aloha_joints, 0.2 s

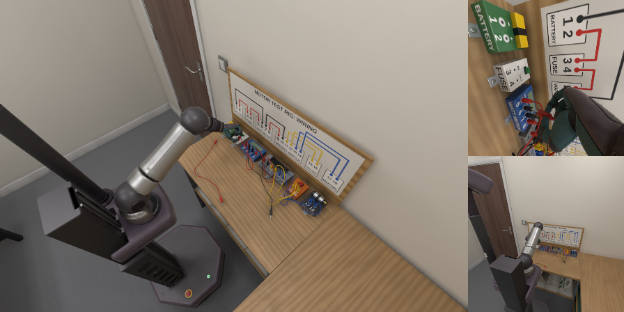R joints -2 64 37 88 67 -65 -110, 646 123 943, 16 -68 -71, 97 23 0, 1, tips 18 35 106, 18 58 108, 7 45 63, -10 43 56, -22 42 51. Torso joints 778. Base. Camera 174 -523 1862, 33 50 -80, 78 -62 -7
[-0.039, 1.113, 0.637, 1.528, 1.167, -1.141, -1.921, 0.01, 0.018, 0.035, 0.106, 0.018, 0.058, 0.108, 0.007, 0.045, 0.063, -0.010, 0.043, 0.056, -0.022, 0.042, 0.051, 0.778, 0.000, 0.000, 0.000]

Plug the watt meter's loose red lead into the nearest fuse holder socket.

[-0.051, 1.142, 0.581, 1.565, 0.883, -1.007, -1.945, 0.00, 0.019, 0.047, 0.101, 0.021, 0.046, 0.101, 0.007, 0.045, 0.063, -0.010, 0.042, 0.056, -0.021, 0.042, 0.051, 0.778, 0.000, 0.000, 0.000]
